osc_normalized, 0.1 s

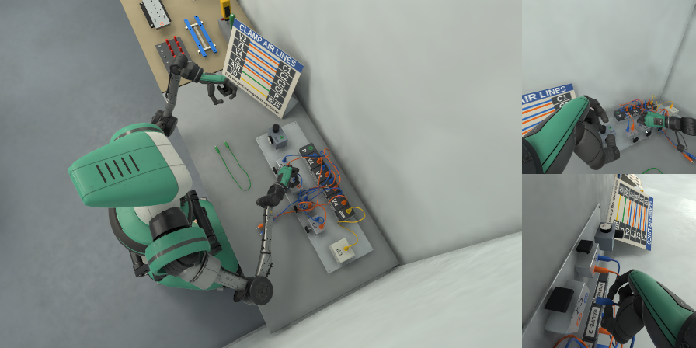R 586 -54 83, 83 -13 -54, 24 96 14, 1, tips 16 34 106, 20 56 109, 6 45 62, -10 44 55, -22 42 50. L 411 257 324, 8 -70 -71, -98 9 -20, 12, tips 17 -28 106, 17 -67 108, 7 -44 74, -10 -40 66, -21 -39 59. Base. Camera 215 -458 1425, 16 33 -93, 91 -42 0

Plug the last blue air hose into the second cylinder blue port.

[0.002, -0.001, -0.015, -0.011, 0.008, -0.003, 1.00, 0.000, 0.000, 0.000, 0.000, 0.000, 0.000, 0.000, 0.000, 0.000, 0.000, 0.000, 0.000, 0.000, 0.000, 0.000, 0.000, 0.000, 0.000, 0.000, 0.000, 0.000, 0.74, 0.000, 0.000, 0.000, 0.000, 0.000, 0.000, 0.000, 0.000, 0.000, 0.000, 0.000, 0.000, 0.000, 0.000, 0.000, 0.000, 0.000, 0.000]
